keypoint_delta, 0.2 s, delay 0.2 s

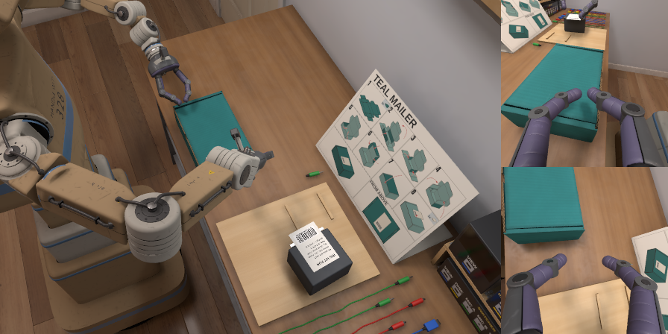R -6 1010 682, 9 78 62, 95 -26 19, 48, tips 0 -32 146, 0 32 147. L -213 1048 926, 49 39 -78, -82 -10 -56, 6, tips 0 12 146, 0 -11 146. Base. Camera 1910, -1 84 55, 100 1 0

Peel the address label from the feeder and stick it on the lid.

R512497497642496459577484432t500510499i500489499 L573456494477560530471548515t500490497i500514495 B500500500
